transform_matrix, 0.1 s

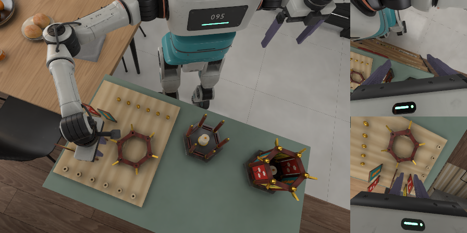R 503 -470 1018, 1 -6 -100, 96 -28 3, 35. L 242 236 1183, 0 0 -100, 0 100 0, 128. Base. Camera 674 -260 1772, -32 10 -94, 16 99 5
right matrix: 0.280 0.960 0.011 0.503 0.958 -0.279 -0.062 -0.470 -0.057 0.028 -0.998 1.018; gripper: 0.035
left matrix: -1.000 0.000 0.000 0.242 0.000 1.000 -0.001 0.236 0.000 -0.001 -1.000 1.183; gripper: 0.128
base: 0.000 0.000 0.000

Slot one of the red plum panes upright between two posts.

right matrix: 0.395 0.919 0.007 0.499 0.918 -0.395 -0.033 -0.519 -0.027 0.019 -0.999 1.012
left matrix: -1.000 0.000 0.000 0.242 0.000 1.000 0.000 0.236 0.000 0.000 -1.000 1.183
